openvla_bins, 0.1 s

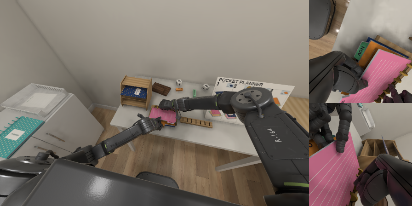R 58 43 742, -7 30 95, -97 -26 1, 0, tips 18 37 68, 14 40 104, 5 36 63, -8 34 55, -19 32 50. L 36 105 687, 54 -46 70, 7 -81 -59, 0, tips 13 -33 104, 19 -45 105, 6 -44 105, -8 -35 48, -18 -35 44. Base. Camera 1466, 0 -63 -78

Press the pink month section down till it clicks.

128 129 130 128 128 128 0 128 128 128 128 128 128 128 128 128 128 128 128 128 128 128 128 127 127 127 127 128 0 128 132 129 128 126 128 128 126 128 128 128 128 128 128 128 128 128 128
